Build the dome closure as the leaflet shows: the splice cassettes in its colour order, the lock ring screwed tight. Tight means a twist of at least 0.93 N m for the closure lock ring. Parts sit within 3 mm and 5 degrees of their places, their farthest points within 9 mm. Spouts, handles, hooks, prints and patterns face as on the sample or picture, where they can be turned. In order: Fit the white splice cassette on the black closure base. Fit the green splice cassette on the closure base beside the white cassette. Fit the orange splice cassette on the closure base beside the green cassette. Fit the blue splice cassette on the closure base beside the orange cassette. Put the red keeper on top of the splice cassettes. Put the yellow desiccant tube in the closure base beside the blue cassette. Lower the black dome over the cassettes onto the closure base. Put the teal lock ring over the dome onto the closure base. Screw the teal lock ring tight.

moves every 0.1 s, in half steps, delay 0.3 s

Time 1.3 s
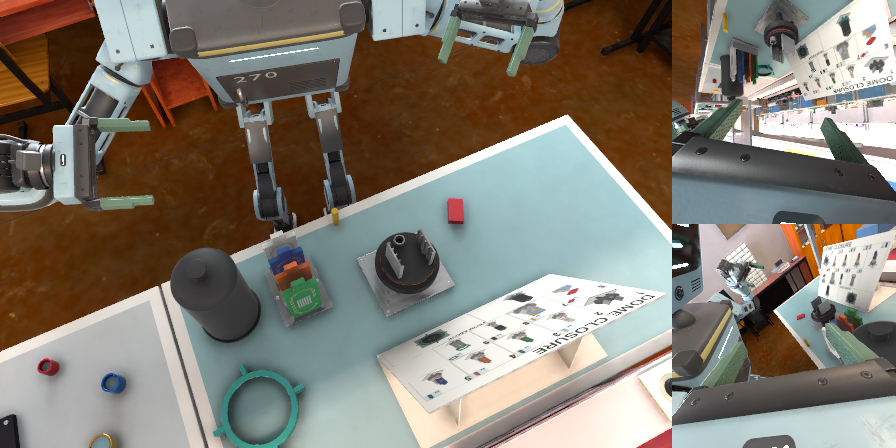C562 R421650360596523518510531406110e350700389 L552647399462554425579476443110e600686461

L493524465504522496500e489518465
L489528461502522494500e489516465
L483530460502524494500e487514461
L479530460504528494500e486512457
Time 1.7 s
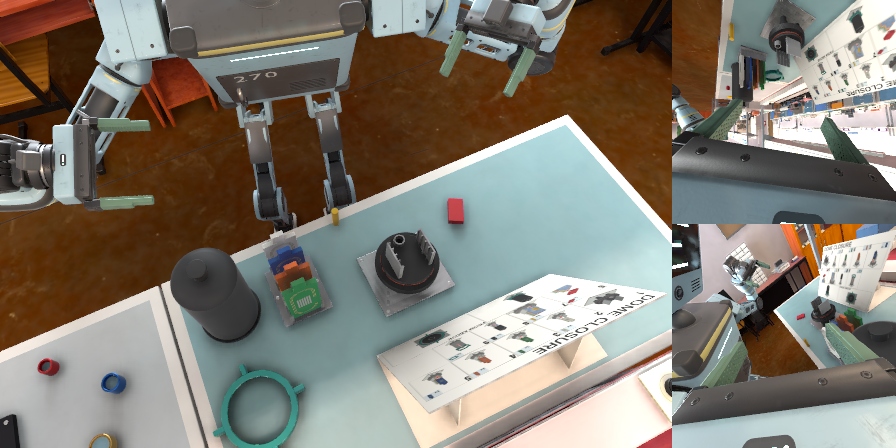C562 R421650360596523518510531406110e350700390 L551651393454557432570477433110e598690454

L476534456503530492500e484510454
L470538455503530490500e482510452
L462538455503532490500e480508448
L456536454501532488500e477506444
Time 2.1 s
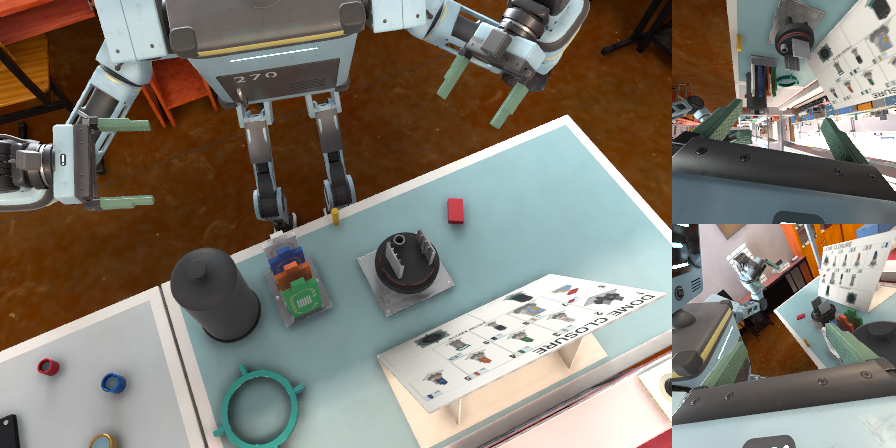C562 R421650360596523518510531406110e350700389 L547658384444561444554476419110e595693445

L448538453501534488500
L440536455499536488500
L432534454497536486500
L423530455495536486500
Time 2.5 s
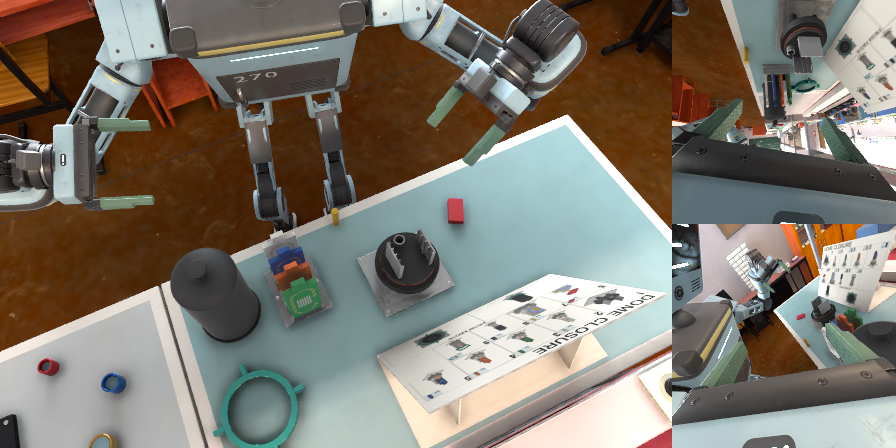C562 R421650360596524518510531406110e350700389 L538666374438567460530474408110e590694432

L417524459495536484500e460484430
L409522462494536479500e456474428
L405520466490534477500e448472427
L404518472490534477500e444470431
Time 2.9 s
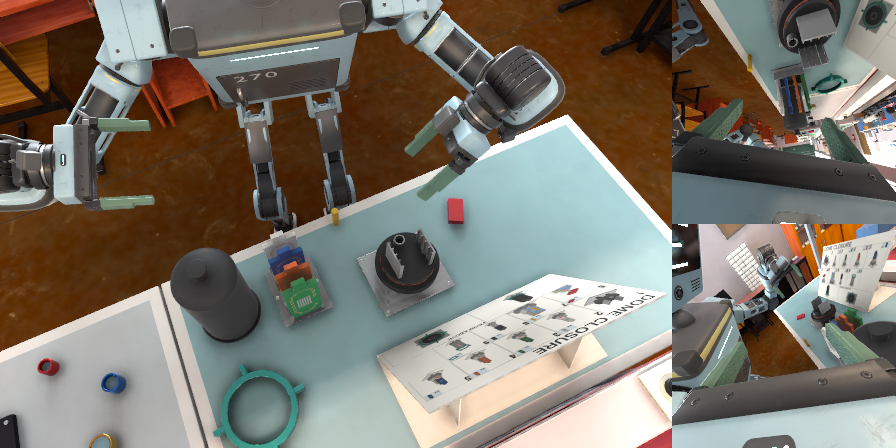C562 R421650360596524518510532406110e350700389 L522674364436574477500470404110e581692417

L406516478488534475500e441462435
L409516482486534471500e441458439
L415518485487532469500e438454445
L423518489487530469500e440454453
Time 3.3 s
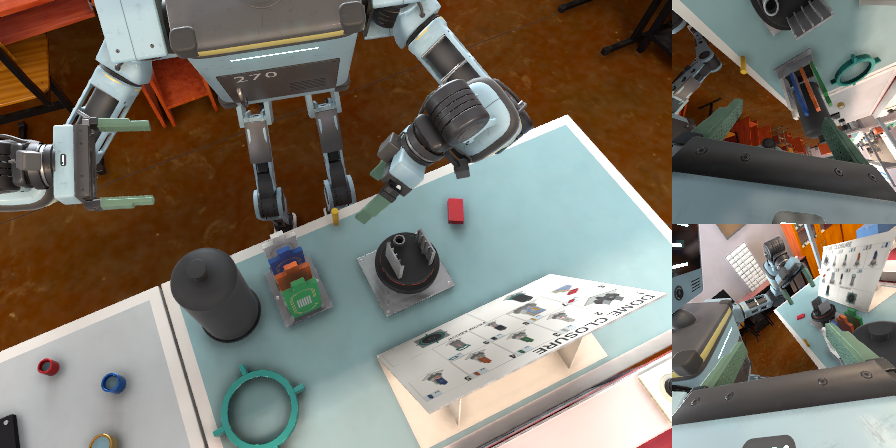C562 R421650360596524518510531406110e350700389 L501678357446583488469467411110e568685401

L432516492485528469500e443452459
L440518493485526469500e445452465
L447516491485524469500e448452472
L454514492485522469500e448454476
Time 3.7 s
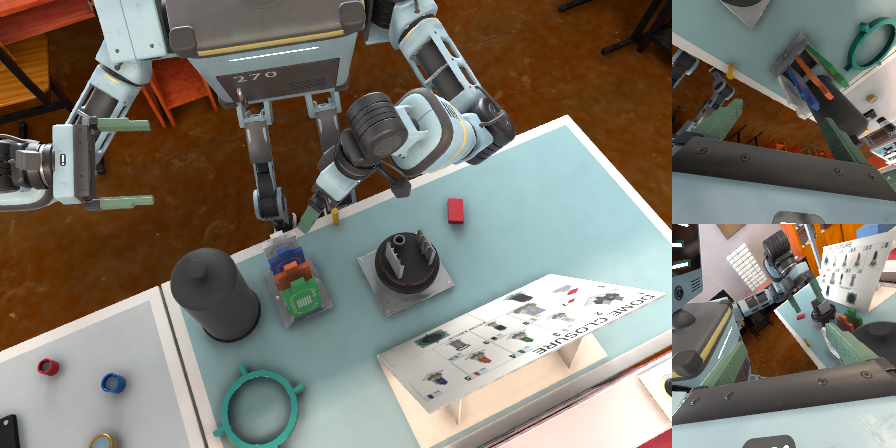C562 R421650360596523518510532406110e350700389 L482682354465593490440470426110e555675390

L462514493487520469500e450456480
L471512492486518471500e457462486
L477510492486516473500e463464491
L481508492488514477500e463466491
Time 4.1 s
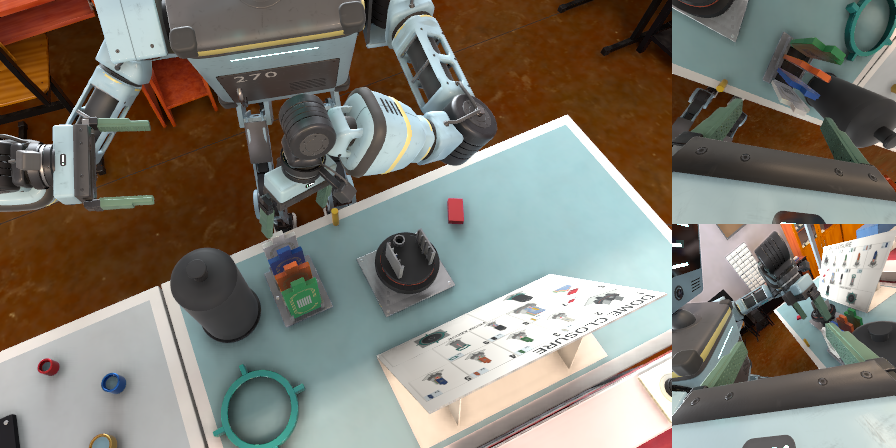C562 R421650360596523518510532406110e350700389 L471686353487598484422480441110e543664384

L485506493490512479500e468472493
L489504493492510481500e470476495
L490502495493508485500e478480498
L494504496493506489500e484486499
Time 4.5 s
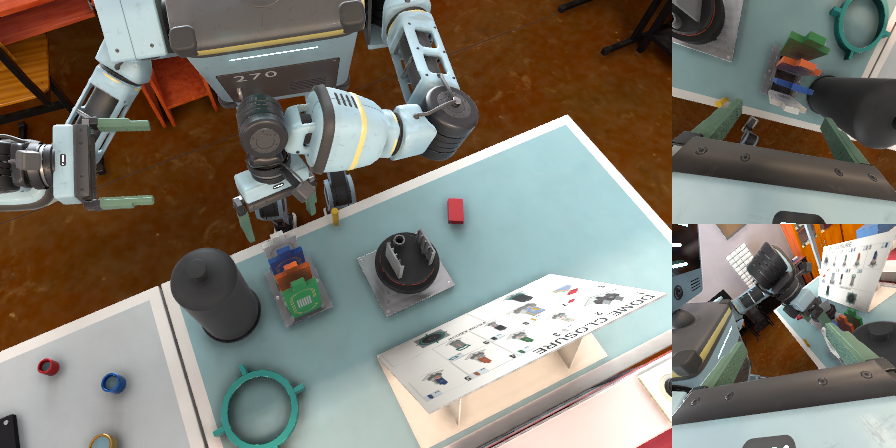C562 R421650360596523518510532406110e350700389 L466688351504597475412492453110e535657383

L496502496495504492500
hold
L498500500500502498500
L500500500
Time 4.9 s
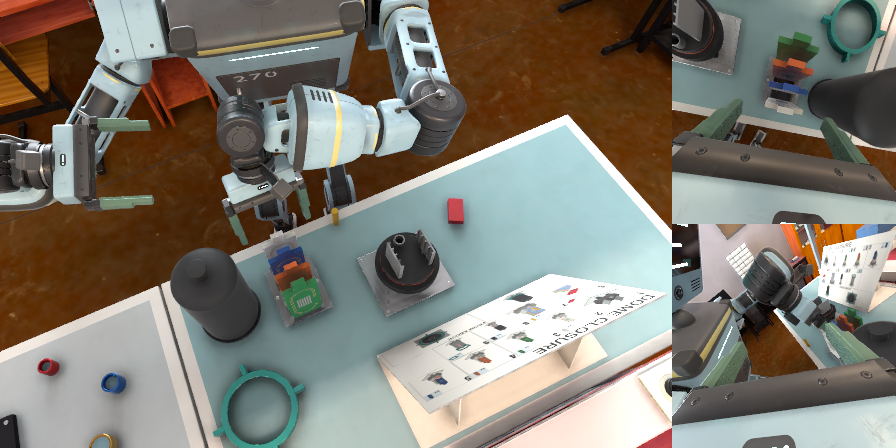C562 R421650360596523518510532406110e350700390 L464689349514594469409499458110e531654382

L500500500500500500500
hold
L500502500500500500460
L498514500500498500460e500496500
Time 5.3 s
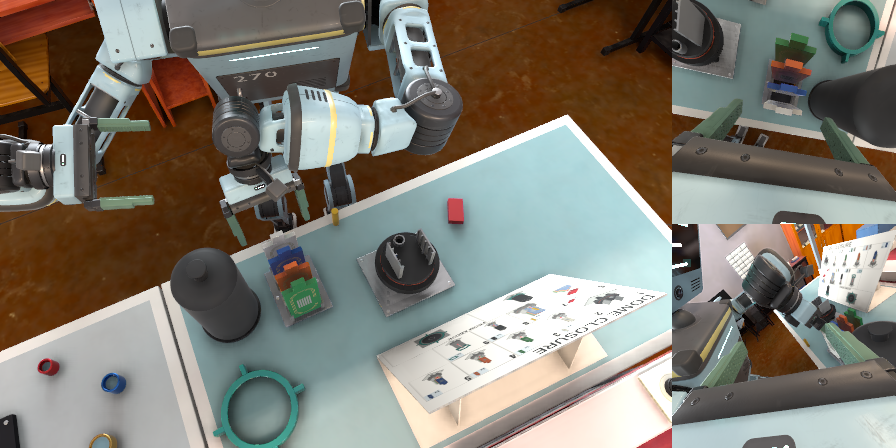C562 R421650360596523518510532406110e350700390 L464689349514594469409500459110e530653382

L498528500500498500460e502490500
L500536500500498500460e508482503
L500534500500500500468e506484502
L500520500e506488502
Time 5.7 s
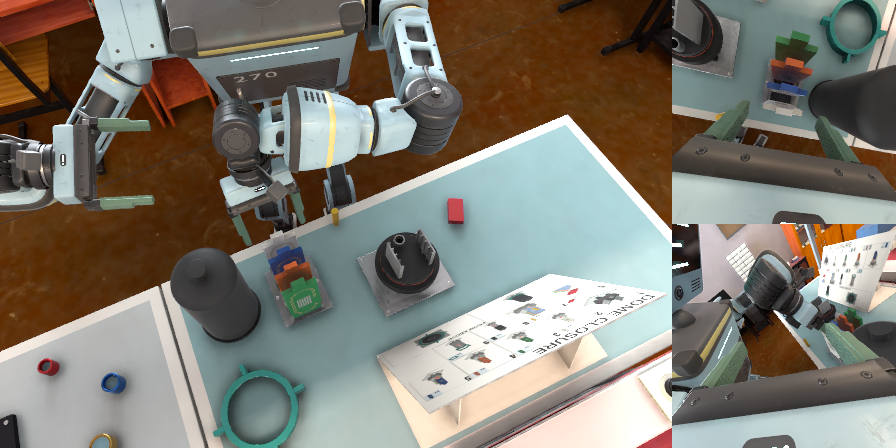C562 R421650360596523518510532406110e350700389 L464693349515594469409500458071e531652382

L500510500500500500500e502500500
hold
hold
hold
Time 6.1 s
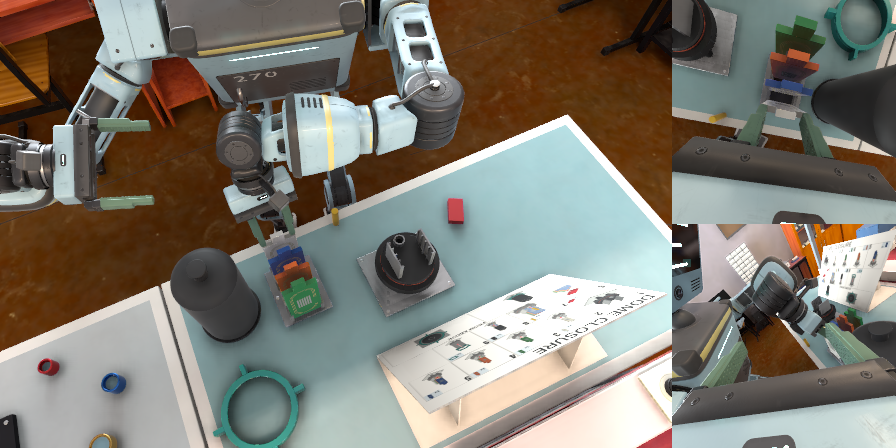C562 R421650360596523518510532406110e350700390 L464697349515594469409500458046e531650383

hold
L502500500500500500460
L502500500500500500460
L500500500500500500460
L500500500500500500469
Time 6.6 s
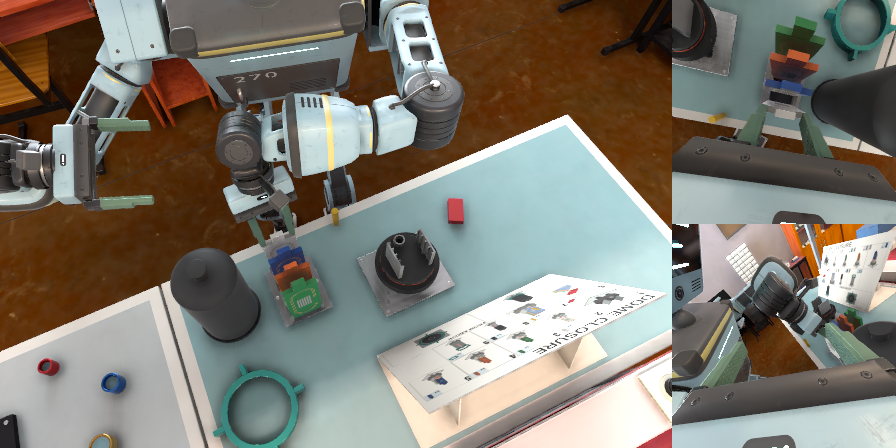C562 R421650360596523518510531406110e350700389 L464697349515594469409500458046e531650383

hold
L500500500
hold
hold
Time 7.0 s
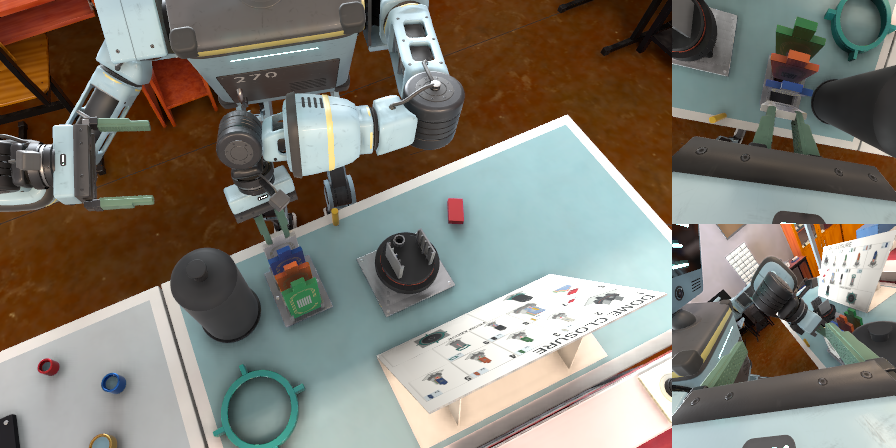C562 R421650360596523518510531406110e350700389 L464697349515594469409500458023e531650383

L500492500
L500476500
L500452500e496460504
L498426500e497432512
L500408502e496418518
L504400502e496418522
L514402505e506424527
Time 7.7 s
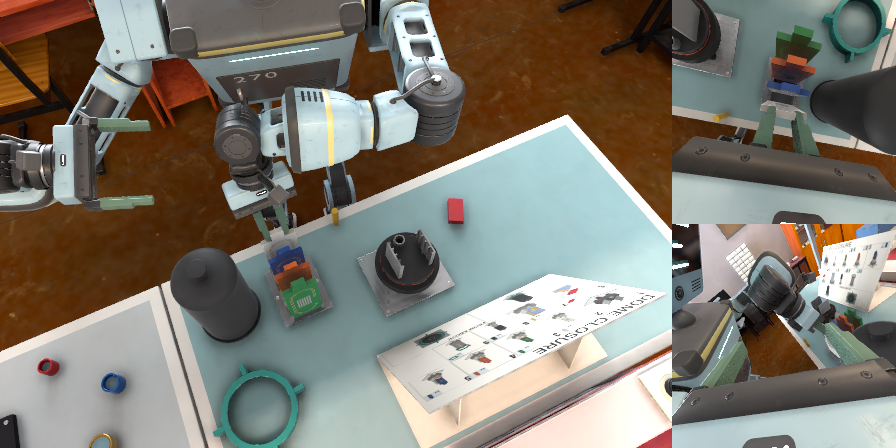C562 R421650360596523518510532406110e350700389 L464689349515594469409500458023e531642384

L529406512e521424534
L553430518
L579464521
L597494512
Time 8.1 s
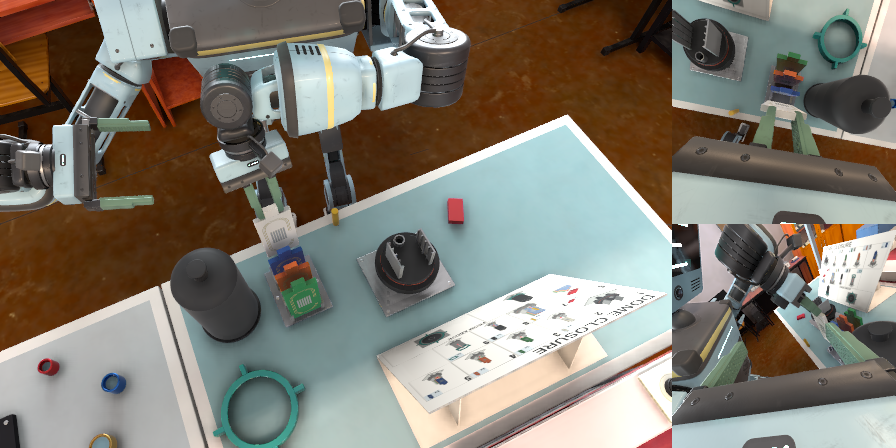C562 R421650360596523518510532406110e350700390 L467665351514594469409500458023e533624390

L603504495
L600504480
L599504474
L601504472e570516532
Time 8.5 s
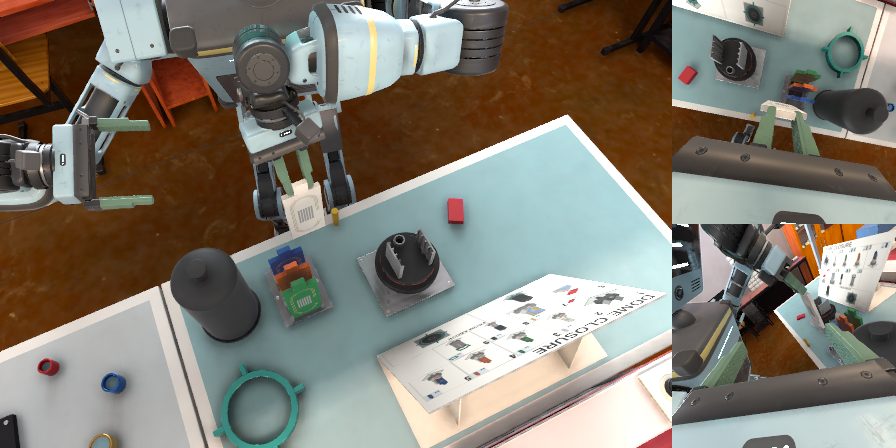C562 R421650360596523518510532406110e350700390 L484661353514594469409500458023e551624395

L601504472e563516533
L599504474e557518533
L590504476500502500500e548516530
L578502478
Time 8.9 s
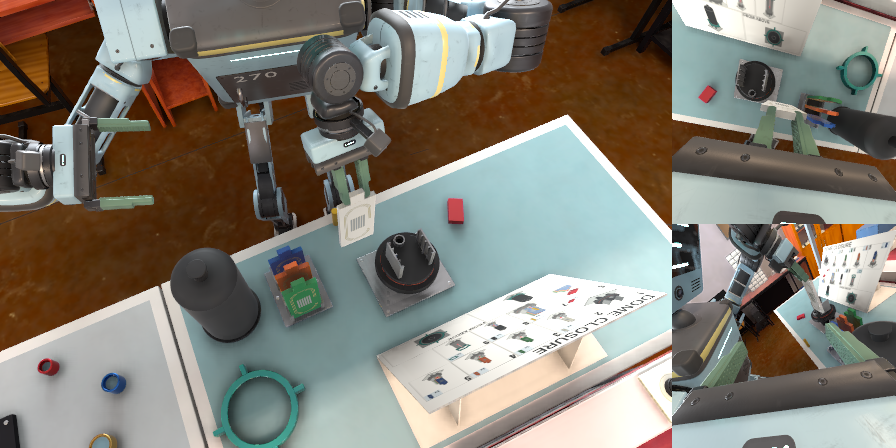C562 R421650360596523518510531406110e350700390 L506662348514594469409500458023e566628402

L557502485
L535500491
L514500495
hold
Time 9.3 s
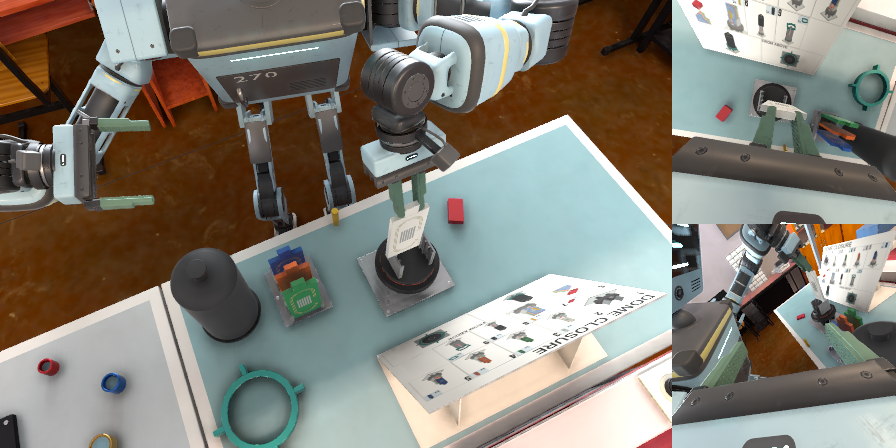C562 R421650360596523518510531406110e350700389 L525663343514594469409500459023e575632408

hold
L498498500
L498502500
L498512500500498500500
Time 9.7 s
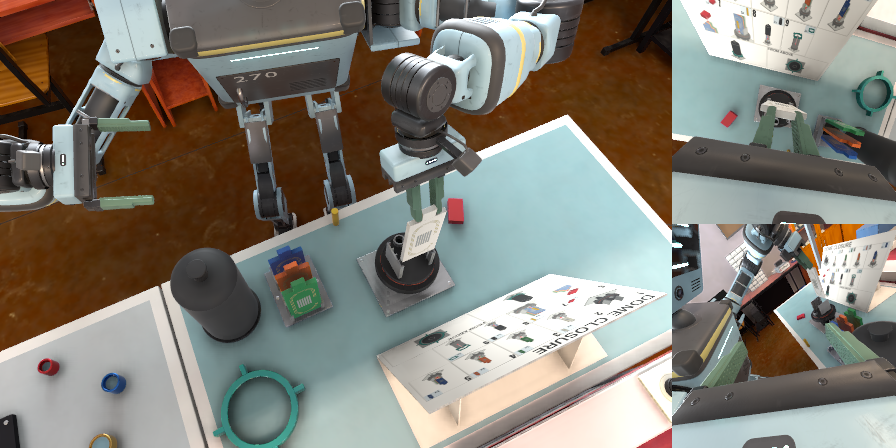C562 R421650360596523518510531406110e350700389 L528663342514594469409500459023e576632408

L500520498
L500522498
L500528500502500500500
L500536500
L500552500
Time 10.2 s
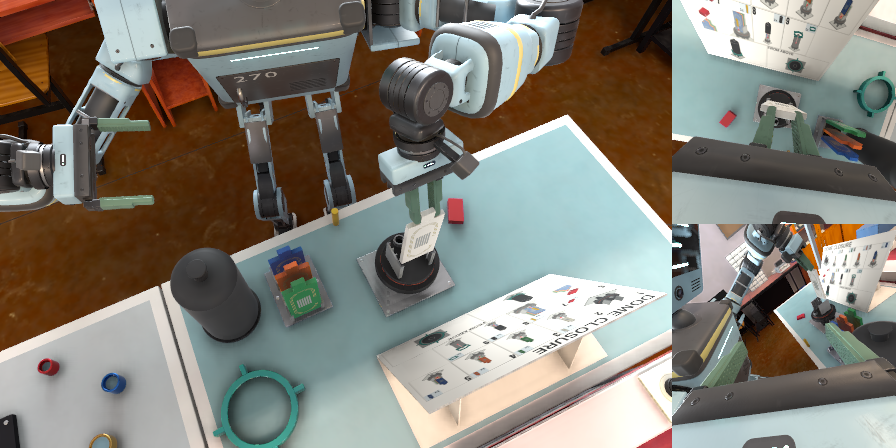C562 R421650360596523518510532406110e350700389 L528667341514594469409500458023e577634408

L500562498
L502564498
L502560498
L502544500
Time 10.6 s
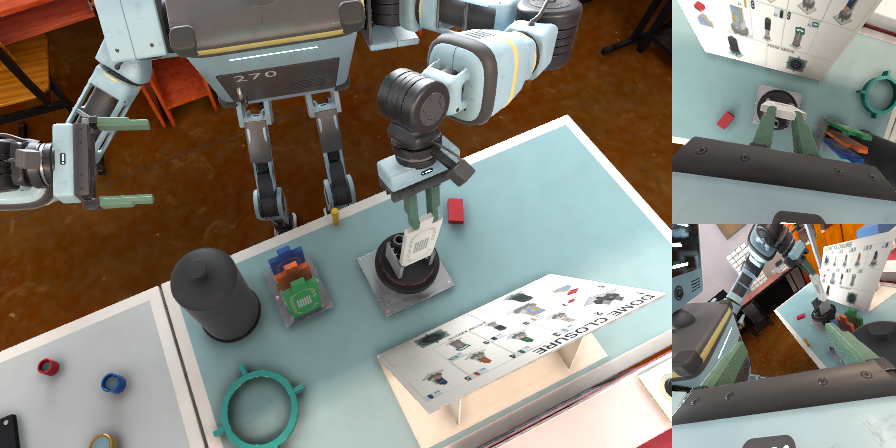C562 R421650360596523518510531406110e350700390 L528672342515594469409500458023e578637407

L500520500
L500506498
L500504498
hold
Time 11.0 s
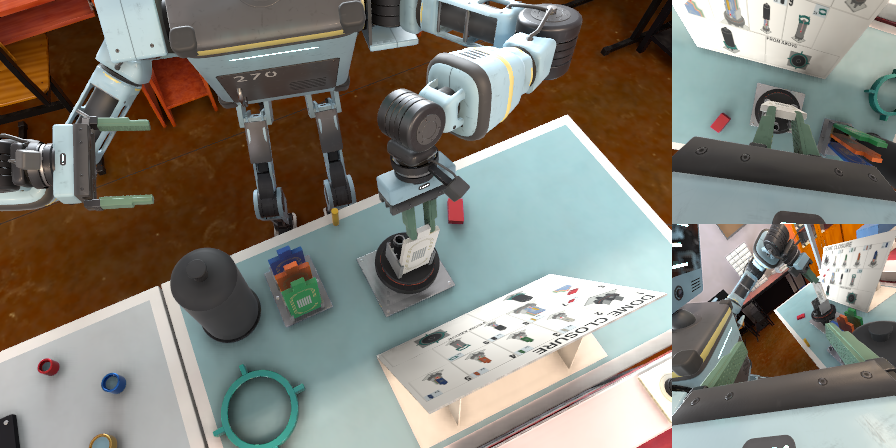C562 R421650360596523518510531406110e350700389 L528679342515594469409500458023e579640407

hold
L500512500
L500518500
L500526500
L500530500
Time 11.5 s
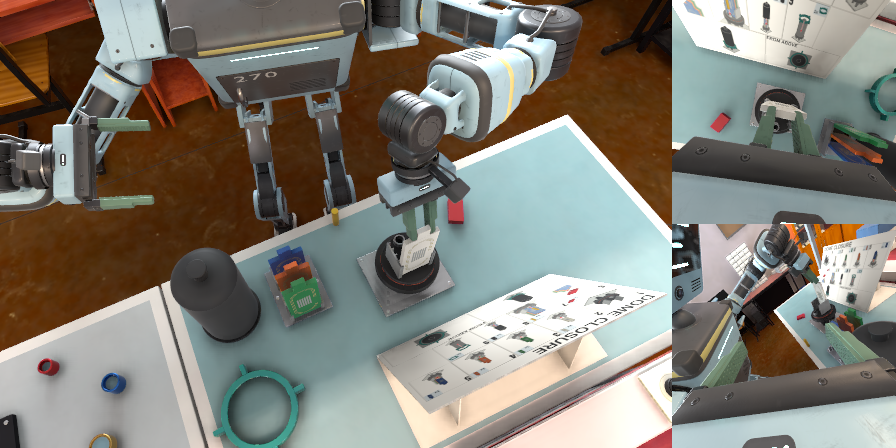C562 R421650360596523518510531406110e350700389 L528679341514594469409500458023e579640407

L502514500
L502502498
L502498498
hold
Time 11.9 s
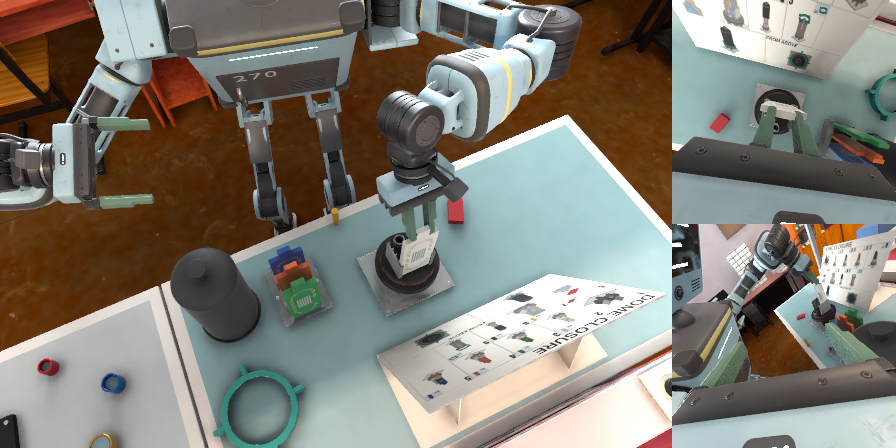C562 R421650360596523518510531406110e350700390 L528680342515594468409500458023e579640407

hold
L500498502500500500523
hold
hold
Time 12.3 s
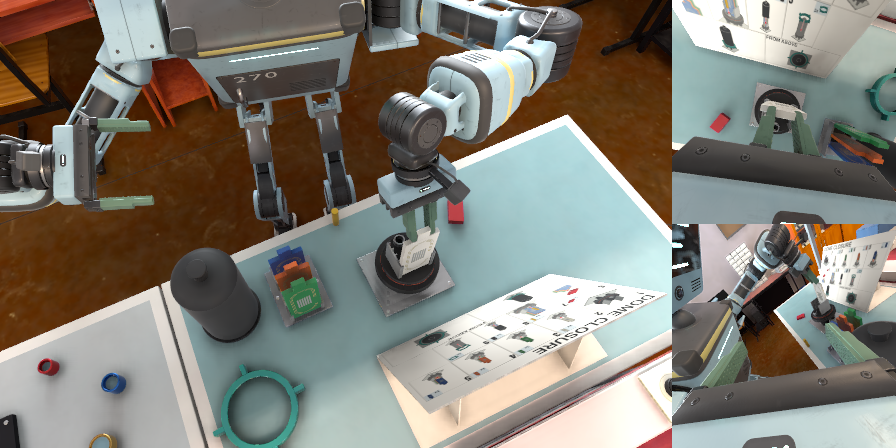C562 R421650360596523518510532406110e350700389 L528680341514594470409500458023e579640407

hold
hold
hold
L500498500
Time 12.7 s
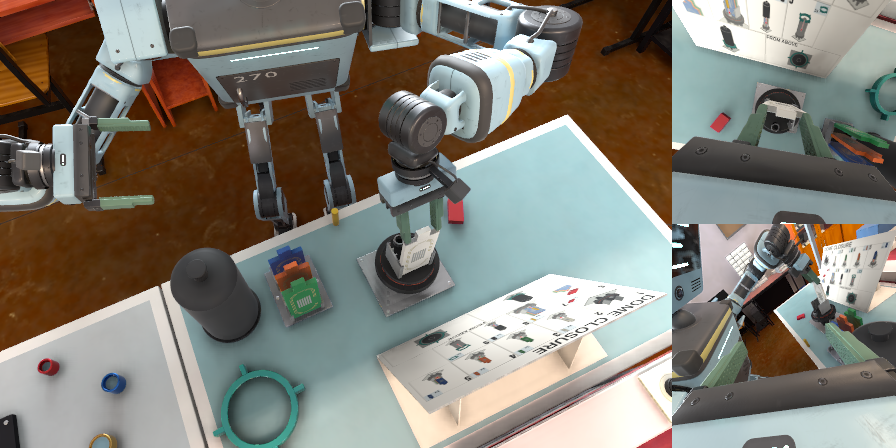C562 R421650360596523518510531406110e350700389 L528679341514594470409500458046e579640407

L500482500e496484502
L496464498
L476454494
L453456488
L429486480
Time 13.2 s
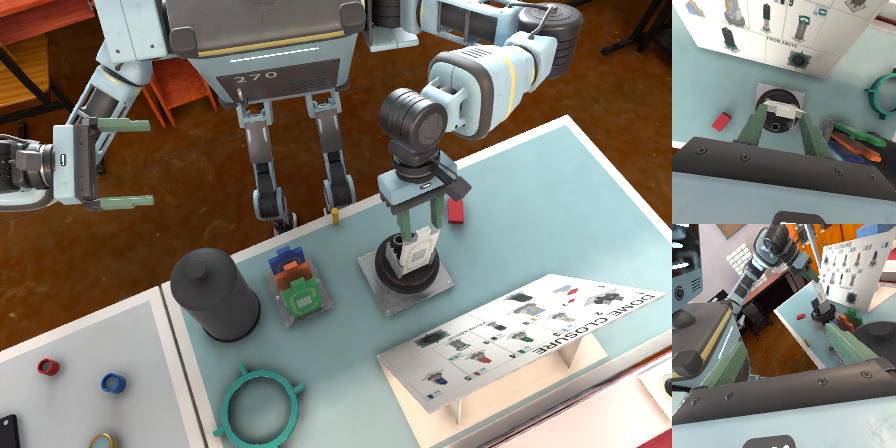C562 R421650360596523518510531406110e350700389 L528676341514594470409500458046e578637407

L410518472
L404534470
L402534472498500500500
L400536473
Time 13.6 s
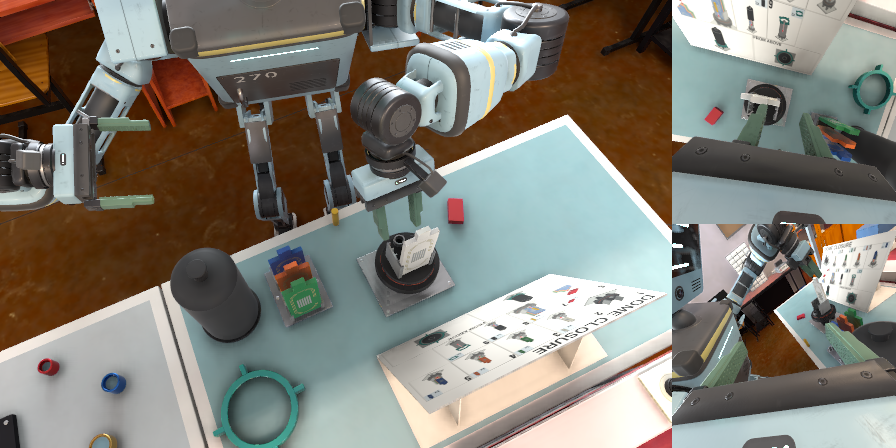C562 R421650360596524518510531406110e350700389 L513672337514594470409500458046e566634399

L400536473
L402534472
L406536472498500500500
L429550480
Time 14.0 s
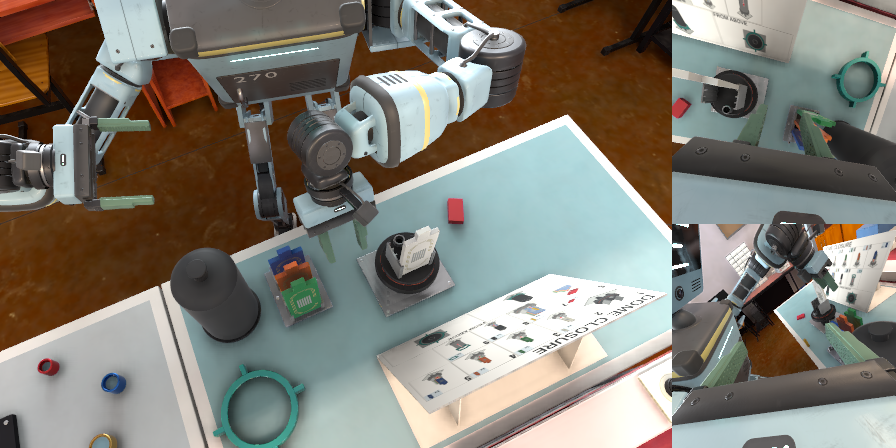C562 R421650360596524518510531406110e350700389 L488681330515594469409500458046e548637389

L455562488e457522486
L479558492e481520492
L494544498e497522494
L500524500
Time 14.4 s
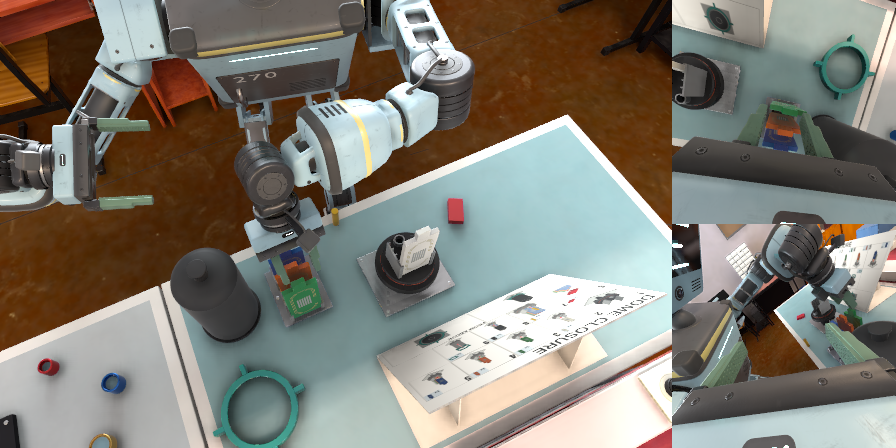C562 R421650360596523518510531406110e350700389 L475691326515594469409501458046e533642384

hold
hold
L502498500500500500460
L502498500500500500460
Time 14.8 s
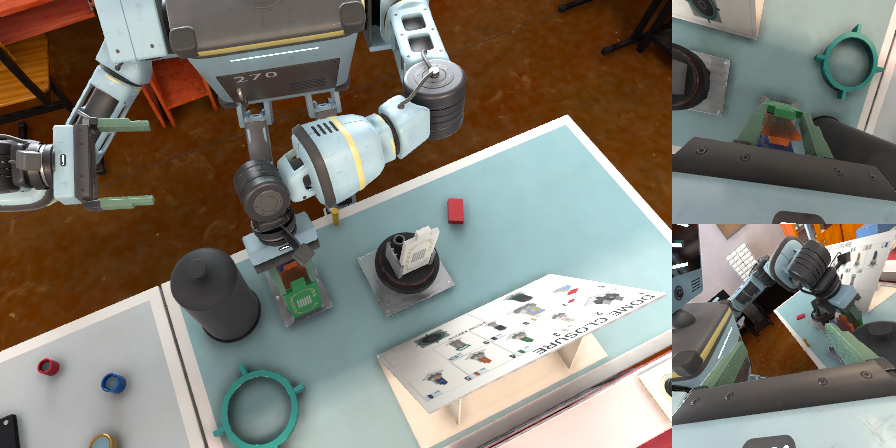C562 R421650360596523518510532406110e350700389 L474697326515594469409500458046e532645383

L500500500500500500460
L500500500500500500472
hold
hold
